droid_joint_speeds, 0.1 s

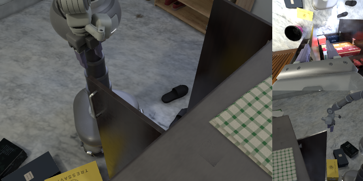R joints 33 26 -3 109 7 46 -43, 410 -250 1235, 2 6 -100, -5 100 6, 54. Torso joints 370. Camera 988 -580 1882, -46 42 -78, 68 73 -1

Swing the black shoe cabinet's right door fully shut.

[0.31, 0.59, 0.21, -1.00, 0.23, 0.59, -0.48, 0.85, 0.000]
